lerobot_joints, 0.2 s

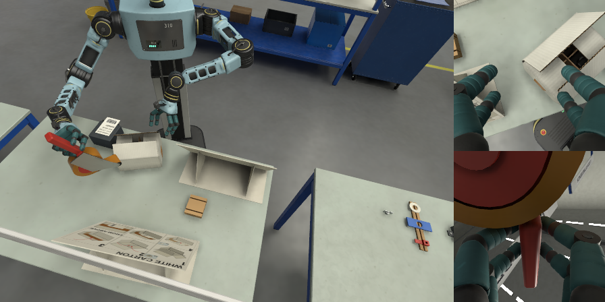R joints 10 40 1 90 -51 25 25, 636 -343 1147, 89 42 16, -45 83 34, 15, tips 19 -14 130, 19 17 131, -19 17 131, -19 -15 131. L joints 90 26 -104 110 -122 52 -39, 478 -53 1029, 41 -40 -82, -71 -70 -1, 73, tips 19 45 131, 19 -45 131, -19 -46 131, -19 45 131. Torso joints 795. Base. Camera 1192 30 1835, -55 18 -81, 21 98 8
{"right_j1.pos": 9.7, "right_j2.pos": 39.6, "right_j3.pos": 0.9, "right_j4.pos": 90.0, "right_j5.pos": -50.6, "right_j6.pos": 25.3, "right_j7.pos": 24.8, "right_grip.pos": 13, "right_thumb_x.pos": 18.7, "right_thumb_y.pos": -14.5, "right_thumb_z.pos": 130.1, "right_index_x.pos": 18.6, "right_index_y.pos": 16.8, "right_index_z.pos": 130.9, "right_middle_x.pos": -18.6, "right_middle_y.pos": 16.7, "right_middle_z.pos": 130.6, "right_ring_x.pos": -18.6, "right_ring_y.pos": -14.6, "right_ring_z.pos": 130.7, "left_j1.pos": 90.4, "left_j2.pos": 25.7, "left_j3.pos": -103.5, "left_j4.pos": 109.8, "left_j5.pos": -121.9, "left_j6.pos": 52.3, "left_j7.pos": -38.7, "left_grip.pos": 66, "left_thumb_x.pos": 18.6, "left_thumb_y.pos": 44.8, "left_thumb_z.pos": 131.4, "left_index_x.pos": 18.6, "left_index_y.pos": -44.9, "left_index_z.pos": 131.3, "left_middle_x.pos": -18.6, "left_middle_y.pos": -45.7, "left_middle_z.pos": 131.0, "left_ring_x.pos": -18.6, "left_ring_y.pos": 44.9, "left_ring_z.pos": 131.1, "t1.pos": 795.3, "forward.pos": 0.0, "left.pos": 0.0, "turn_left.pos": 0.0}

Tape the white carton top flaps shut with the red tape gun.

{"right_j1.pos": 9.7, "right_j2.pos": 39.7, "right_j3.pos": 0.9, "right_j4.pos": 90.1, "right_j5.pos": -50.6, "right_j6.pos": 25.3, "right_j7.pos": 24.9, "right_grip.pos": 0, "right_thumb_x.pos": 18.7, "right_thumb_y.pos": 8.7, "right_thumb_z.pos": 118.1, "right_index_x.pos": 18.6, "right_index_y.pos": -20.1, "right_index_z.pos": 107.5, "right_middle_x.pos": -18.6, "right_middle_y.pos": -20.1, "right_middle_z.pos": 108.1, "right_ring_x.pos": -18.6, "right_ring_y.pos": 20.5, "right_ring_z.pos": 108.3, "left_j1.pos": 90.4, "left_j2.pos": 25.6, "left_j3.pos": -103.5, "left_j4.pos": 109.7, "left_j5.pos": -121.9, "left_j6.pos": 52.3, "left_j7.pos": -38.7, "left_grip.pos": 66, "left_thumb_x.pos": 18.6, "left_thumb_y.pos": 45.0, "left_thumb_z.pos": 131.4, "left_index_x.pos": 18.6, "left_index_y.pos": -45.4, "left_index_z.pos": 131.4, "left_middle_x.pos": -18.6, "left_middle_y.pos": -46.1, "left_middle_z.pos": 131.1, "left_ring_x.pos": -18.6, "left_ring_y.pos": 45.2, "left_ring_z.pos": 131.6, "t1.pos": 795.4, "forward.pos": 6.4, "left.pos": 49.8, "turn_left.pos": -7.0}
